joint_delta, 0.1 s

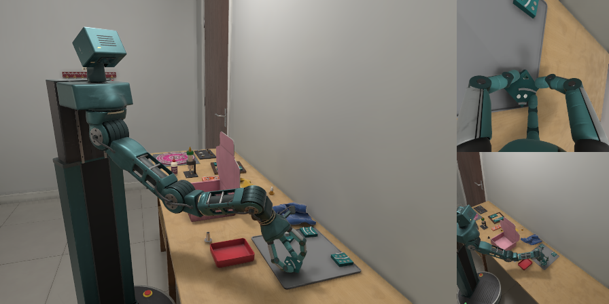R joints -14 54 55 34 -91 53, 722 230 856, 63 17 -76, 59 -74 33, 39, tips 0 -35 152, 11 7 145, -30 17 152. Torso joints 542. Base. Camera 1054 -470 1420, -63 72 -29, 75 66 2

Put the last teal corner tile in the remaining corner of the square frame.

R500505508500489508485t500517494i500500500m521488492 B500500500
